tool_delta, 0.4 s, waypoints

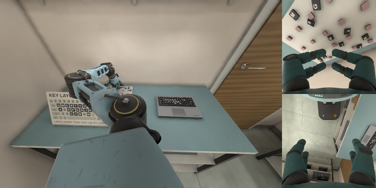R 230 139 -41, 0 100 0, -22 0 98, 112, tips 19 -66 131, 19 66 131, -19 66 131, -19 -66 131. L -200 521 658, 18 96 21, -80 1 61, 11, tips 19 14 109, 19 -14 109, -19 -14 109, -19 14 109. Base. Head 77 42. Camera 1375, 0 68 74, 100 0 0

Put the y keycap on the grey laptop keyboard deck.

R500500500 L527551512496500489499i500501500m500500500r500500500 B500500500 E500500
